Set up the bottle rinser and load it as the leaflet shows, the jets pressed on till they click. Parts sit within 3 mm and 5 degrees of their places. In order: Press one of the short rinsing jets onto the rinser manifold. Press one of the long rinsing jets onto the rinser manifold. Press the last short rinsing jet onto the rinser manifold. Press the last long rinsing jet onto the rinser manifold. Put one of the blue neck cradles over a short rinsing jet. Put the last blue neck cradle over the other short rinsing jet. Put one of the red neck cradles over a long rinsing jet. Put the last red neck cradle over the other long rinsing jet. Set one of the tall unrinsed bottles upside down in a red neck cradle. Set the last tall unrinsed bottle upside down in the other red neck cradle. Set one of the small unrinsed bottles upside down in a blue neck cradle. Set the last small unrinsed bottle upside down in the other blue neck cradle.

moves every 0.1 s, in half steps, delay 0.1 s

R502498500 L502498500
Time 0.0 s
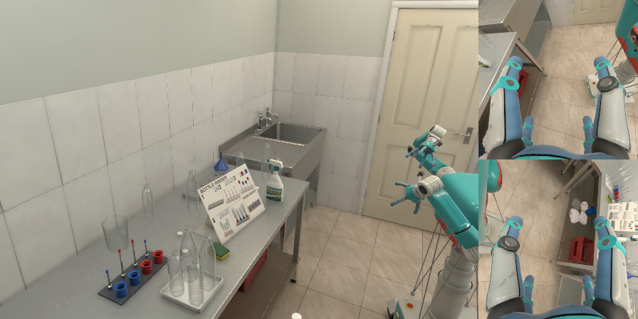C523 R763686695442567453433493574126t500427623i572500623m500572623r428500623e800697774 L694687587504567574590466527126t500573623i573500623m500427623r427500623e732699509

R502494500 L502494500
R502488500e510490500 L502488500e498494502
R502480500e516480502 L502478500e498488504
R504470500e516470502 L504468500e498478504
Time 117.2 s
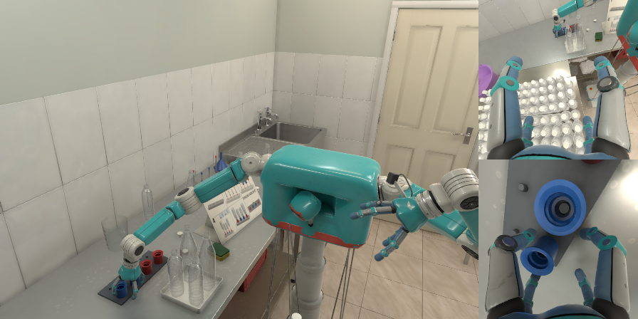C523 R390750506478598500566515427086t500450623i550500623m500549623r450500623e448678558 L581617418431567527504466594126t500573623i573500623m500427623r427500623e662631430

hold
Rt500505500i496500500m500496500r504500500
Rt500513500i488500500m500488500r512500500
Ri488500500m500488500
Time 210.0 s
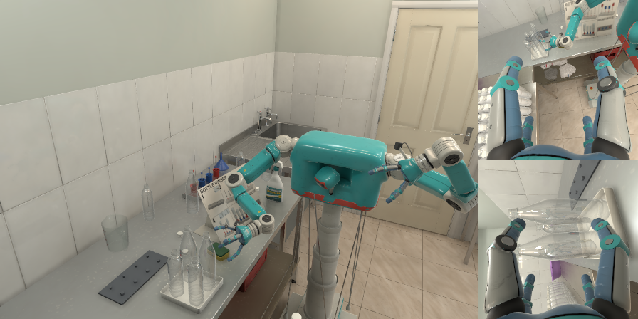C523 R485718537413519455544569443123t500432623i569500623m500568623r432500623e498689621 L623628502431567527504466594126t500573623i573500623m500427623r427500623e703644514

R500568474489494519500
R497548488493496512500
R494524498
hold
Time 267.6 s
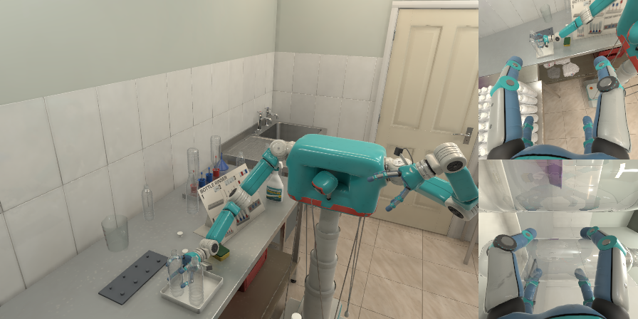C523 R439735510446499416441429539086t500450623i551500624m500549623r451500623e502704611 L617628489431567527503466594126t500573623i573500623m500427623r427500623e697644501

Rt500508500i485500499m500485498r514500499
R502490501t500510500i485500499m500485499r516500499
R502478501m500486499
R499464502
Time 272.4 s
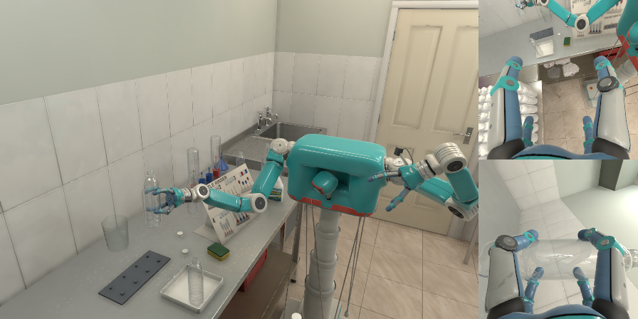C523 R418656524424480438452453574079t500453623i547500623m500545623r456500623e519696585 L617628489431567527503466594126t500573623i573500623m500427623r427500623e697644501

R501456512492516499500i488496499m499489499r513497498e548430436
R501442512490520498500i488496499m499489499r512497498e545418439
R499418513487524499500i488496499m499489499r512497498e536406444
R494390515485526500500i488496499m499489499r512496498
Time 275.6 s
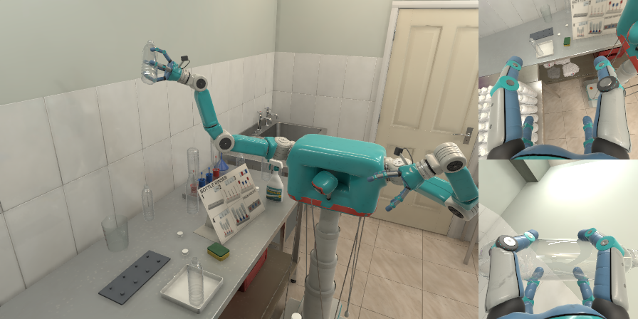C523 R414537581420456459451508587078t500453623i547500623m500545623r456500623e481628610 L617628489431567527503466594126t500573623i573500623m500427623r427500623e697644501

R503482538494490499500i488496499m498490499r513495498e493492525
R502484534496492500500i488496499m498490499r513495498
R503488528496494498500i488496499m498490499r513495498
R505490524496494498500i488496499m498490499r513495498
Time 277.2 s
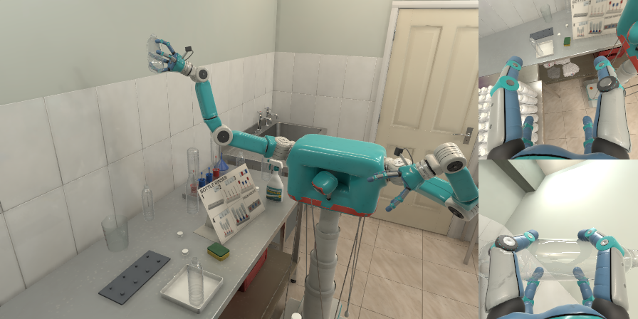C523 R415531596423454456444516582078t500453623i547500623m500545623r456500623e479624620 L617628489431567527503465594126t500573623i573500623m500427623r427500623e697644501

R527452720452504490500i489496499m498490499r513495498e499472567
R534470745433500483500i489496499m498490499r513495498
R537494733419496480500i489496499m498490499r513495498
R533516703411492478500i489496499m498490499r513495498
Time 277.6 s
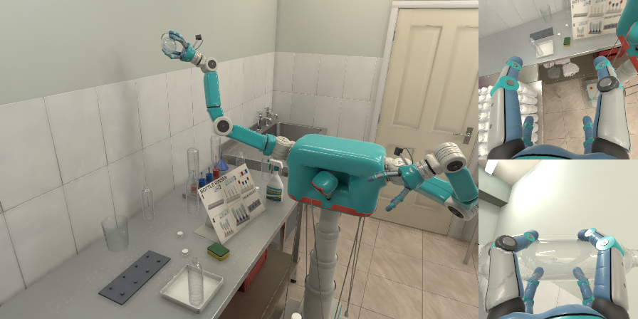C523 R422523645418448478448553568078t500453623i547500623m500545623r456500623e479618632 L617628490431567527503466594126t500573623i573500623m500427623r427500623e697644501

R530532675408488475500i489496499m498490499r513495498e508478517
R527544661407486472500i489496499m498490499r513495498e513470521
R529554657408486470500i489496499m498490499r513495498e518462528
R532566650411486469500i489496499m498490499r513495498e521460538
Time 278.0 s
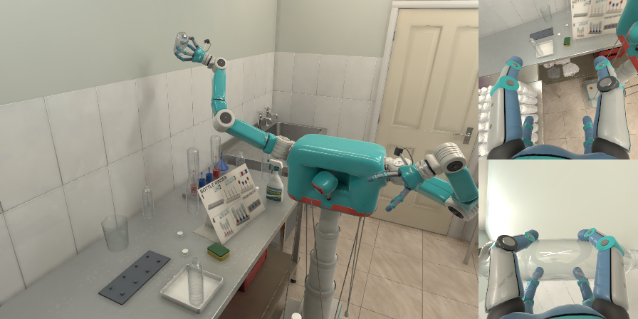C523 R429531683410456503457589513078t500453623i547500623m500545623r456500623e481613637 L617628489431567527503466594126t500573623i573500623m500427623r427500623e697644501

R532578639420484469500i489496499m498490499r513495498e520464553
R529590631431484469500i489496499m498490499r513495498e518476567
R529606627440484471500i489496499m498490499r513495498e515492579
R531622619450486474500i489496499m498490499r513495498e512508582
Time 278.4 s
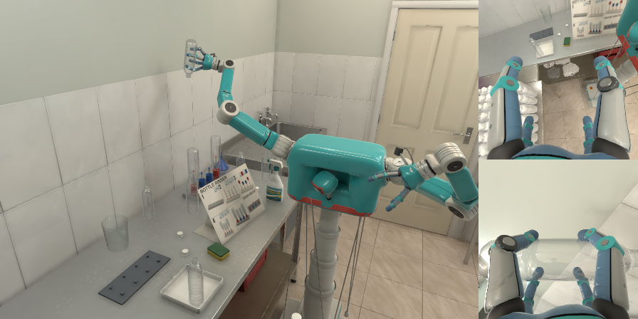C523 R435551713402481510478587456078t500453623i547500623m500545623r456500623e486605648 L618628489431567527503466594126t500573623i573500623m500427623r427500623e697644501

R530624601461488479500i489496499m498490499r513495498
R526614579471488483500i489496499m498490499r513495498
R521598557479490488500i489496499m498490499r513495498
R515570535488494493500i489496499m498490499r513495498
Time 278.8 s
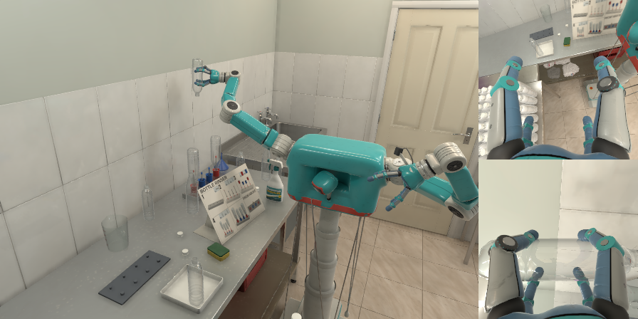C523 R441577732400497504495574432078t500453623i547500623m500545623r456500623e488608664 L618628489431567527503466594126t500573623i573500623m500427623r427500623e697644501

R510536517495498496500i489496499m498490499r513495498
Ri489496499m498490499r513495498
Ri489496499m498490499r513495498
Ri489496499m498490499r513495498
Ri489496499m498490499r513495498
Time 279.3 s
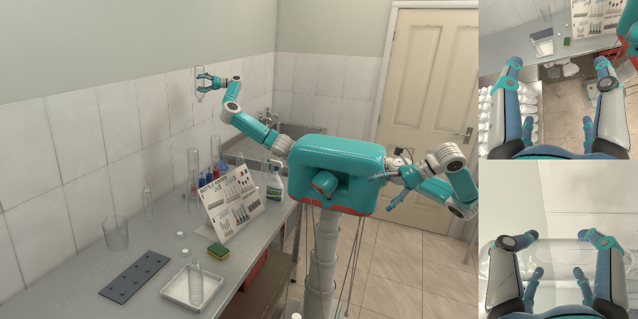C523 R443585735400500502498571430078t500453623i547500623m500545623r456500623e488611667 L617628489431567527503466594126t500573623i573500623m500427623r427500623e697644501

R499508502i489496499m498490499r513495498
R499528502i489496499m498490499r514495498
R499556502i489496499m498490499r514495498
R500582500i489496499m498490499r514495498
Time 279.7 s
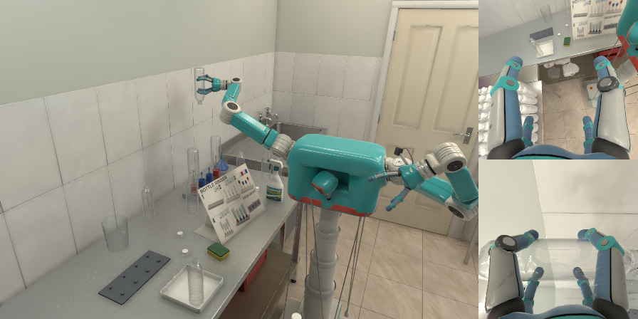C523 R443589736400500502498571430078t500453623i547500623m500545623r456500623e488610666 L618628489431567527503466594126t500573623i573500623m500427623r427500623e697644501

R500600500i489496499m497490499r514495498
R500608500i489496499m497490499r514495498
R499610502i489496499m497490499r514495498
R499610502i489496499m497490499r514495498
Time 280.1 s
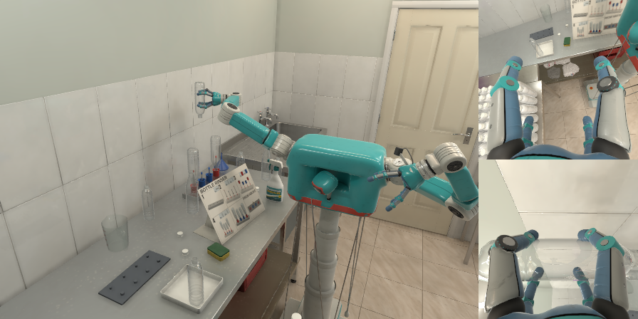C523 R443611736400500502499571430078t500453623i547500623m500545623r456500623e486611662 L618628489431567527503466594126t500573623i573500623m500427623r427500623e697644501

R499612502i489496499m497490499r514495498
R499610502i489496499m497490499r514495498
R499610502i489496499m497490499r514495498
R499610502498498499500i489496499m497490499r514495498
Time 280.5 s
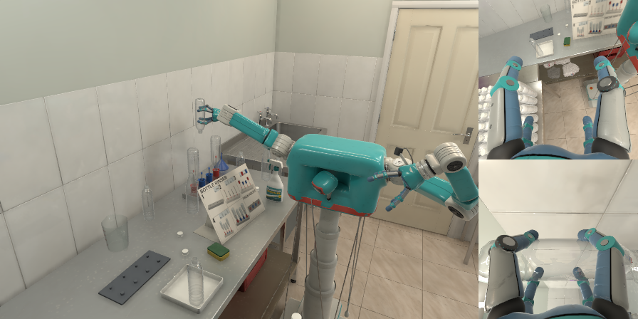C523 R442636735400501502499571430078t500453623i547500623m500545623r456500623e486613665 L618628489431567527503466594126t500573623i573500623m500427623r427500623e697644501

R499610502i489496499m497490499r514495498
R500608500500500500500i489496499m497490499r514495498
R500610500i489496499m497490499r514495498
R500612500i489496499m497490499r514495498
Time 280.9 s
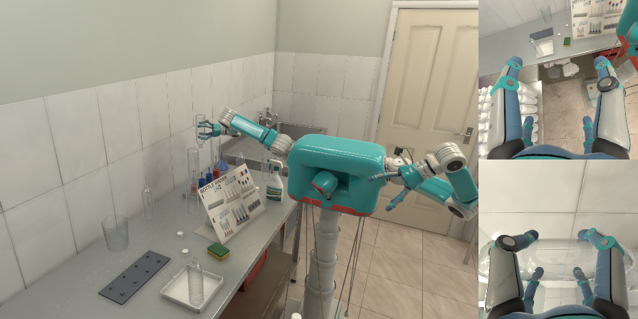C523 R442661735400501501500571429078t500453623i547500623m500545623r456500623e487619672 L618628489431567527503466594126t500573623i573500623m500427623r427500623e697644501

R499608502i489496499m497490499r514495498
R501604503i489496499m497490499r514495498
R500592500i489496499m497490499r514495498
R500572500i489496499m497490499r514495498
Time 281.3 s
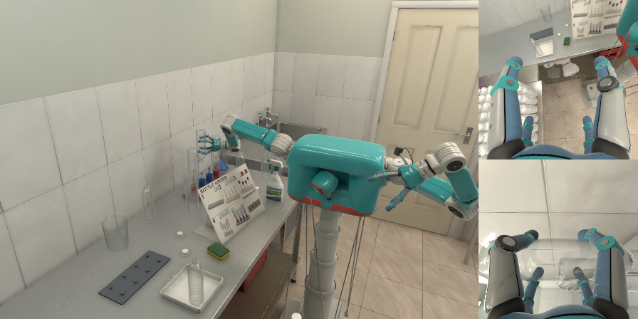C523 R442684735400502501501571429078t500453623i547500623m500545623r456500623e489630682 L617628489431567527503466594126t500573623i573500623m500427623r427500623e697644501

R500544500i489496499m497490499r514495498
R500518500i489496499m497490499r514495498
Ri489496499m497490499r514495498
Ri489496499m497490499r514495498
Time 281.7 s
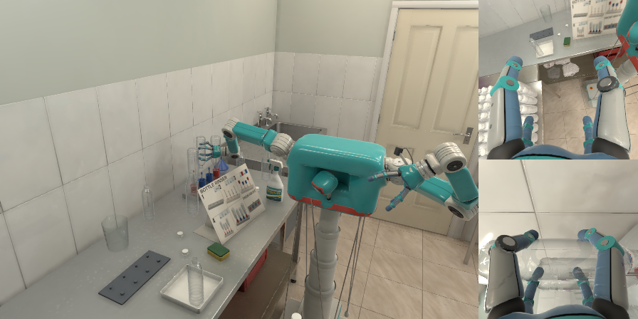C523 R442693735400502500501571429078t500453623i547500623m500545623r456500623e491637686 L618628489431567527503466594126t500573623i573500623m500427623r427500623e697644501

Ri489496499m497490499r514495498
R502504505i489496499m497490499r514495498
R504520511499500497500i489496499m497490499r514495498
R504538511i489496499m497490499r514495498
R501554507i489496499m497490499r514495498
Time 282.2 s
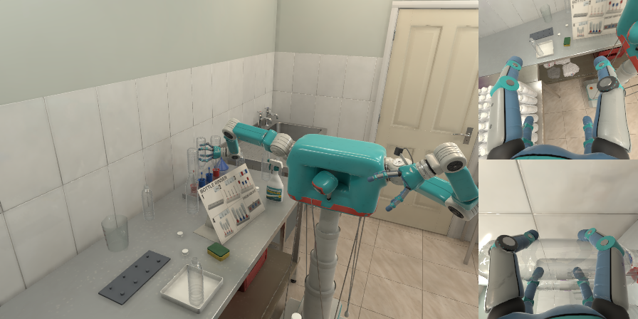C523 R443696736400503500502570429078t500453623i547500623m500545623r456500623e491639687 L618628489431567527503466594126t500573623i573500623m500427623r427500623e697644501

R499562502i489496499m497490499r514495498
R500558500i489496499m497490499r514495498
R500548500i489496499m497490499r514495498
R500538500i489496499m497490499r514495498
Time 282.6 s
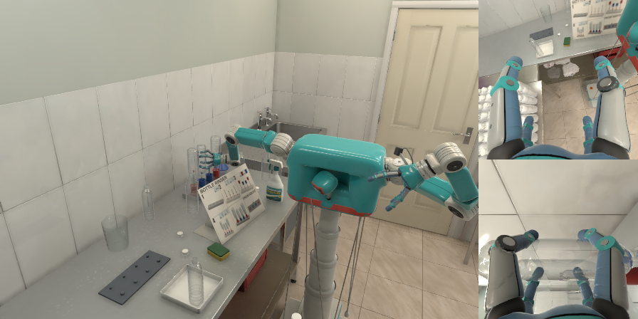C523 R443709736400503500502570429078t500453623i547500623m500545623r456500623e494648691 L617628489431567527503466594126t500573623i573500623m500427623r427500623e697644501

R500530500i489496499m497490499r514495498
R502526501i489496499m497490499r514495498
R502522501i489496499m497490499r514495498
R500516500i489496499m497490499r514495498
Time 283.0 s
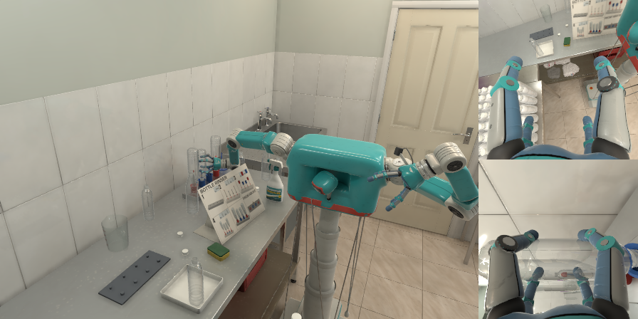C523 R443716736400504500503570429078t500453623i547500623m500545623r456500623e497654693 L617628489431567527503466594126t500573623i573500623m500427623r427500623e697644501

R500514500i490496499m497490499r514495498
R500512500i490496499m497490499r514495498
R502508501i490496500m497490499r514495498
Ri490496500m497490499r514495498
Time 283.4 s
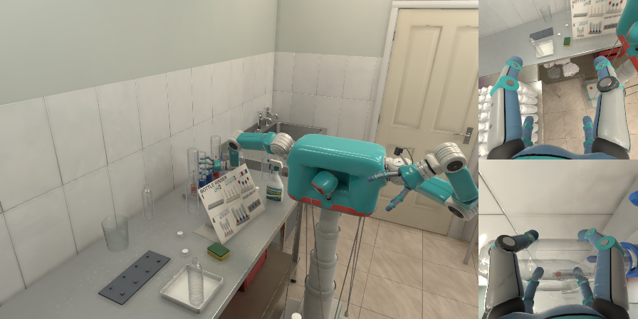C523 R443719736400504500503570429078t500453623i547500623m500545623r456500623e498657693 L617628489431567527503466594126t500573623i573500623m500427623r427500623e697644501

Rt500508499i490496499m497490499r514495498
R499498502i489496499m497490499r514495498
Ri489496499m497490499r514495498
Ri490496499m497490499r514495498
R500500500i490496499m497490499r514495498
R500504500i490496499m497490499r514496498
R502506501i490496499m497490499r514496498
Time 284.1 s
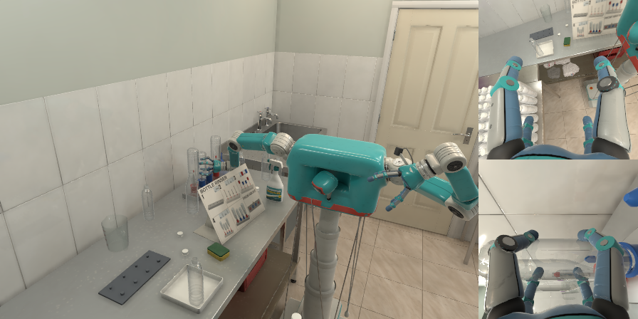C523 R443719736400504500503570429078t500453623i546500623m500545623r456500623e498658693 L618628489431567527503466594126t500573623i573500623m500427623r427500623e697644501

Ri490496499m496490499r514496497
Rt500509500i490496500m496490499r514496498
Ri491496500m496490499r514496498
Ri491496499m496490499r514496498
Rt500505500i495498500m498495500r508497500
Rt500501500i499500500m500499500r501500500
Rt500499500i501500500m500501500r499500500
Rt500498500i503500500m500503500r498500500
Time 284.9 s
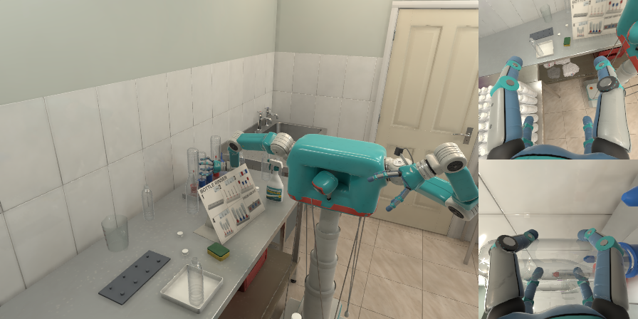C523 R443720736400503500502570429081t500452623i547500624m500546623r454500623e499659693 L618628489431567527503466594126t500573623i573500623m500427623r427500623e697644501

Rt500497500i504500500m500504500r497500500
Rt500494500i507500500m500508500r492500500
Rt500486499i514500499m500516499r485500499
Rt500490500i511500500m500513500r488500500
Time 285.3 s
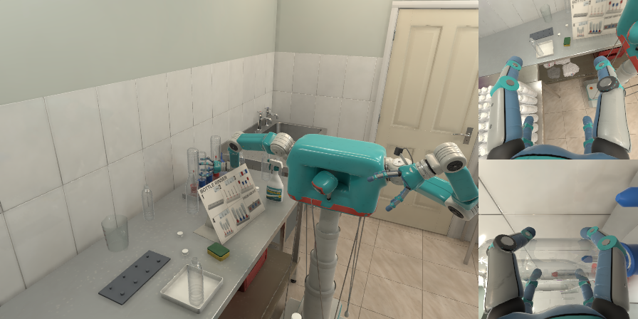C523 R443720736400504500503570429093t500446623i553500624m500552624r448500623e499659693 L617628489431567527503466594126t500573623i573500623m500427623r427500623e697644501

Rt500495500i506500500m500507500
Rm500501500r498500500
hold
hold
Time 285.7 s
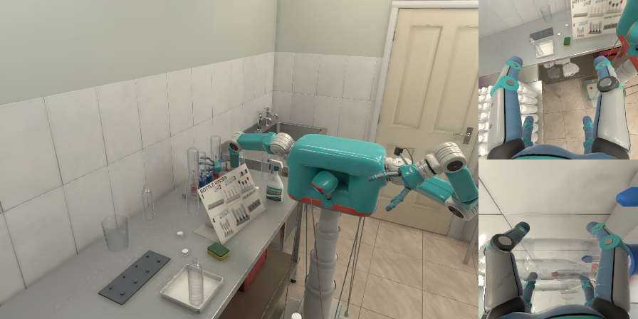C523 R443720736400504500503570429110t500438623i561500624m500562623r439500623e499659693 L617628489431567527503466594126t500573623i573500623m500427623r427500623e697644501

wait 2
R506498501
R517498501
R532498501
R547498503
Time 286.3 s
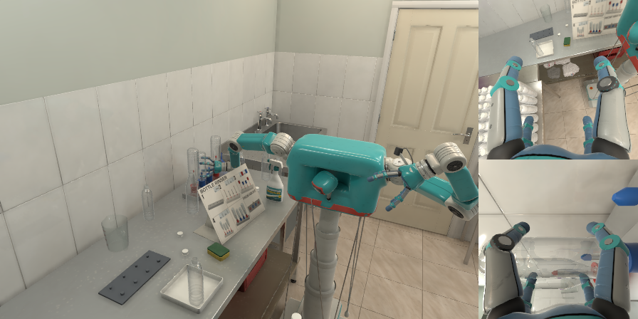C523 R444720736400504500503570429110t500438623i561500624m500562623r439500623e499659694 L617628489431567527503466594126t500573623i573500623m500427623r427500623e697644501

R557492504
R562482503
R549460502
R526434501
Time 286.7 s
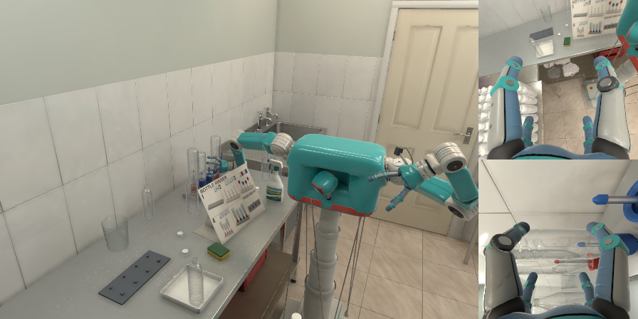C523 R454719736400504500502570429110t500438623i561500624m500562623r439500623e500657695 L618628489431567527503466594126t500573623i573500623m500427623r427500623e697644501

R506424501
R500432500
R500452500
R499476502
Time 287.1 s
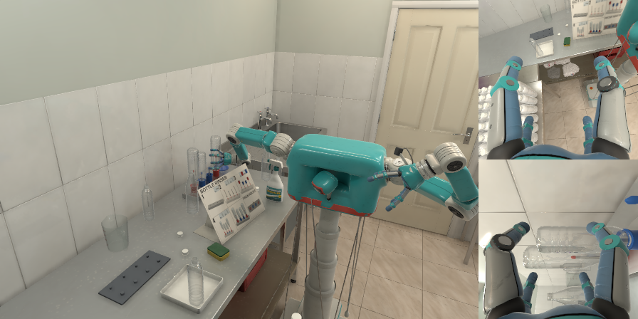C523 R459704736400504500502570429110t500438623i561500624m500562623r439500623e496646692 L617628489431567527503466594126t500573623i573500623m500427623r427500623e697644501

R499492502
hold
hold
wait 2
R500500500
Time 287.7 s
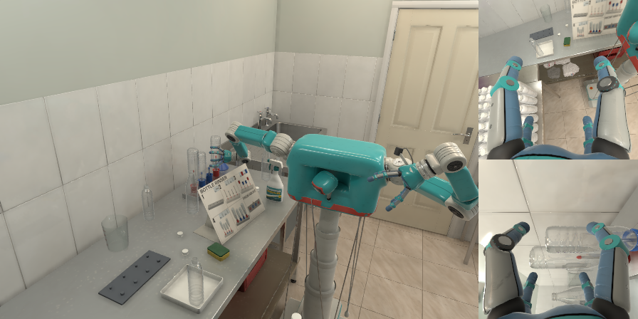C523 R459702736400503500502570429110t500438623i561500624m500562623r439500623e495644692 L618628489431567527503466594126t500573623i573500623m500427623r427500623e697644501

hold
hold
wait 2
R494490499504498500500
R481476498512494499500
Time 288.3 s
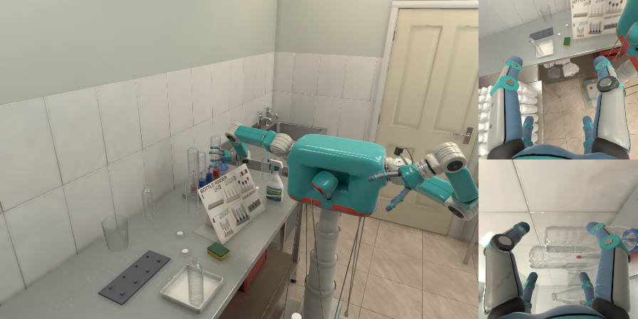C523 R459702736400503500502570429110t500438623i561500624m500562623r439500623e495645692 L618628489431567527503466594126t500573623i573500623m500427623r427500623e697644501

R468460494521488496500
R454444491532484497500
R443428486541480496500
R435412480550476496500
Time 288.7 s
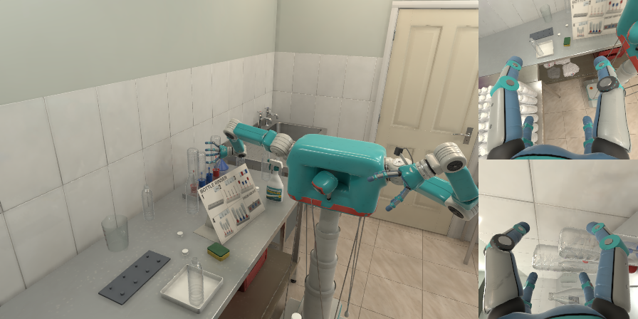C523 R451693735401507491510582444110t500438623i561500624m500562623r439500623e493640689 L618628489431567527503466594126t500573623i573500623m500427623r427500623e697644501

R430398471559474495500
R426386460568472495500
R425378452573470497500
R426368441580468498500
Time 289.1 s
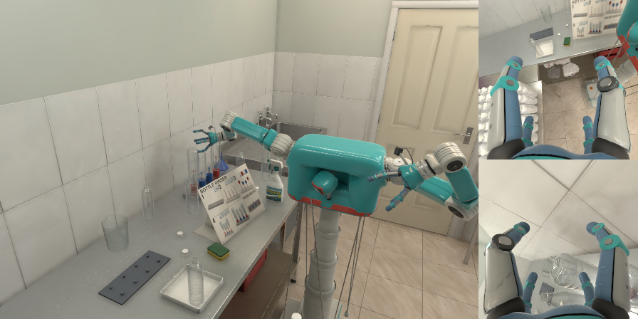C523 R435671728405519477522597489110t500438623i561500624m500562623r439500623e488626679 L617628490431567527503466594126t500573623i573500623m500427623r427500623e697644501

R431364432585468501500e491426417
R437362424589468502500e499428412
R447362417591468503500e504434408
R455362410590470505500e508442403
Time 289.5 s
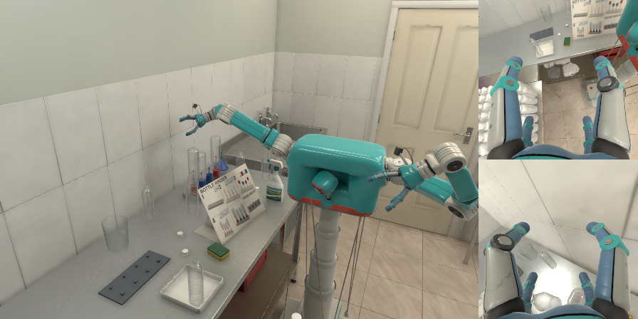C523 R420643713412538471518583554110t500438623i561500624m500562623r439500623e486611662 L617628489431567527503466594126t500573623i573500623m500427623r427500623e697644501

R464368408587470506500e514450404
R472374405584472507500e520458406
R482384407580474507500e524464410
R490394410573478508500e526472417
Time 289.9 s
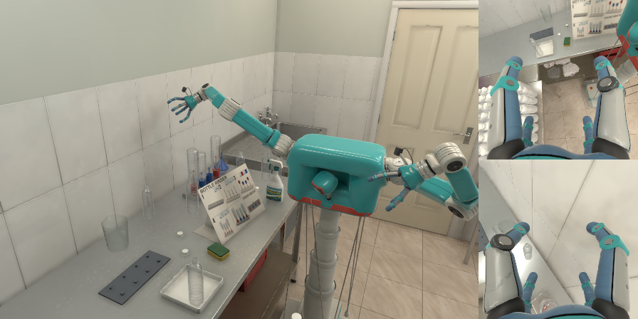C523 R413616693416551481499533594110t500438623i561500624m500562623r439500623e489600641 L617628489431567527503466594126t500573623i573500623m500427623r427500623e697644501

R495406417565480507500e524480425
R499422428554484506500e523486438
R503436440545488507500e521490448
R505452454535490505500e515496461
